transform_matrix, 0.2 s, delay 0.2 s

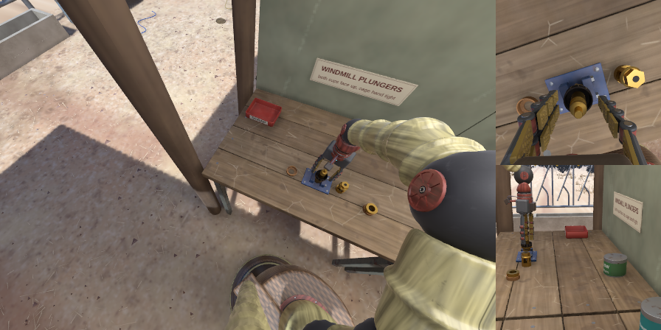R 497 304 974, -1 0 -100, 16 -99 0, 66. Base. Camera 19 245 1715, 30 36 -88, 76 -65 0
matrix: 0.987 0.163 -0.009 0.497 0.163 -0.987 -0.003 0.304 -0.009 0.001 -1.000 0.974; gripper: 0.066
base: 0.000 0.000 0.000

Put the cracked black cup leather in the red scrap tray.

matrix: 0.986 0.163 -0.010 0.496 0.163 -0.987 -0.004 0.304 -0.010 0.002 -1.000 0.959; gripper: 0.044
